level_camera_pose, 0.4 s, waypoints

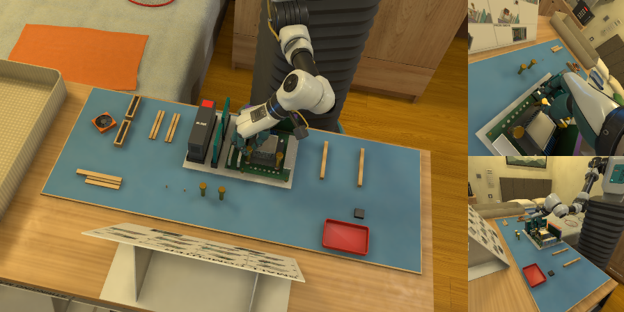R 90 1016 702, 0 100 0, -99 0 -14, 7, tips 10 36 124, 24 57 125, 7 60 125, -10 42 56, -22 42 51. Base. Camera 1113, 4 83 55, 100 -5 0
R522754426500600500401500486007t500500500i500500500m500500500r500500500l500500500 B500500500

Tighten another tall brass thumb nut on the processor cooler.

R522754426500600500400500492000t514524491i497490496m499487494r501500500
